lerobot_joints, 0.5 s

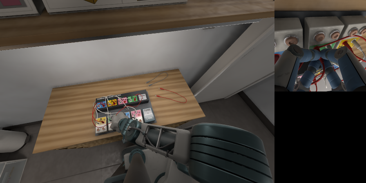R joints -52 -95 11 136 8 -2 5, -161 400 73, -39 43 -81, -64 51 58, 5, tips 0 -12 154, 13 0 159, 0 12 157, -10 0 158. Torso joints 522. Base. Head 78 60. Camera -46 228 697, 10 49 -87, 98 -21 0
{"j1.pos": -52.3, "j2.pos": -94.5, "j3.pos": 10.6, "j4.pos": 136.4, "j5.pos": 8.4, "j6.pos": -1.9, "j7.pos": 4.7, "grip.pos": 3, "thumb_x.pos": 0.0, "thumb_y.pos": -11.9, "thumb_z.pos": 154.5, "index_x.pos": 12.5, "index_y.pos": 0.0, "index_z.pos": 158.6, "middle_x.pos": 0.0, "middle_y.pos": 11.7, "middle_z.pos": 157.2, "ring_x.pos": -10.1, "ring_y.pos": 0.0, "ring_z.pos": 157.8, "t1.pos": 521.6, "forward.pos": 0.0, "left.pos": 0.0, "turn_left.pos": 0.0, "pan.pos": 78.1, "tilt.pos": 60.0}

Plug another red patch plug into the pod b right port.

{"j1.pos": -52.1, "j2.pos": -94.5, "j3.pos": 13.3, "j4.pos": 136.2, "j5.pos": 8.2, "j6.pos": -4.2, "j7.pos": 4.8, "grip.pos": 0, "thumb_x.pos": 0.0, "thumb_y.pos": 14.2, "thumb_z.pos": 136.1, "index_x.pos": -33.5, "index_y.pos": 0.0, "index_z.pos": 118.1, "middle_x.pos": 0.0, "middle_y.pos": -31.1, "middle_z.pos": 119.2, "ring_x.pos": 34.1, "ring_y.pos": 0.0, "ring_z.pos": 118.2, "t1.pos": 521.0, "forward.pos": 0.0, "left.pos": 0.0, "turn_left.pos": 0.0, "pan.pos": 78.0, "tilt.pos": 60.0}
